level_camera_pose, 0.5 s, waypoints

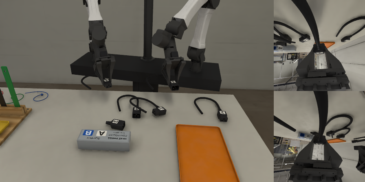R -142 438 854, 27 71 -65, 92 1 39, 32. L 160 436 840, 12 71 -69, 99 0 17, 34. Camera 539, 0 49 87, 100 1 0
R465609463527571435592501539032 L540609460512571431599500517034

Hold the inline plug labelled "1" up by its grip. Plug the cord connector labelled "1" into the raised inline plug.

R464605467535571440586501552022 L533604460488572432598499482024
